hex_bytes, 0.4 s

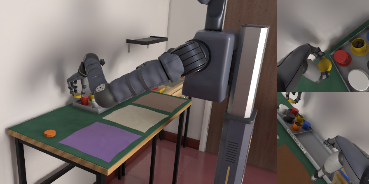R 62 419 1585, -29 96 2, -95 -29 7, 96, tips 15 -12 123, 21 106 124, 4 106 125, -13 107 122, -28 104 102. L -288 451 1305, 0 100 0, 84 0 -55, 37, tips 14 -20 124, 24 -71 125, 5 -72 125, -10 -43 56, -22 -42 51. Base. Camera 541, 2 31 95, 100 -5 0

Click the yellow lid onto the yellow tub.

800800800800800800000800800800800800800800800800800800800800800800B007988078127FE92CC5A80E80080A7F38047F4800800800800800800800800800800800800
